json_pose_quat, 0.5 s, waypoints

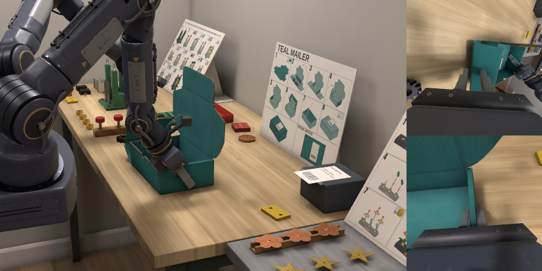R 461 -41 22, 55 4 -84, 7 -100 0, 9. L 436 264 75, 6 -62 -78, 6 -78 62, 28. Base. Camera 5 -1393 640, 33 89 -33, 94 -34 0
{"right": {"position": [0.461, -0.041, 0.022], "rotation": [0.010, -0.957, -0.036, -0.287], "gripper": 0.009}, "left": {"position": [0.436, 0.264, 0.075], "rotation": [0.331, 0.943, 0.037, 0.017], "gripper": 0.028}, "base": [0.000, 0.000, 0.000]}

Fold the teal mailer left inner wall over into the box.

{"right": {"position": [0.463, -0.040, 0.016], "rotation": [0.010, -0.953, -0.032, -0.301], "gripper": 0.000}, "left": {"position": [0.443, 0.198, 0.080], "rotation": [0.274, 0.951, 0.070, 0.127], "gripper": 0.050}}
